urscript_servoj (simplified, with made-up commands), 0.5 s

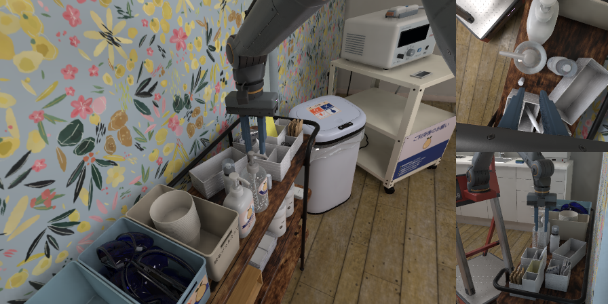R joints 9 38 82 0 61 44, 736 -102 882, 0 1 -100, 80 60 0, 31. Torso joints 541. Camera 226 210 1297, 75 -33 -57, -49 -86 -14
servoj([0.1544, 0.6635, 1.4234, 0.0077, 1.0602, 0.7646])
rq_move(194)
set_torso([0.541])

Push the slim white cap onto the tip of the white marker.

servoj([0.1933, 0.6822, 1.5285, 0.0060, 0.9344, 0.8373])
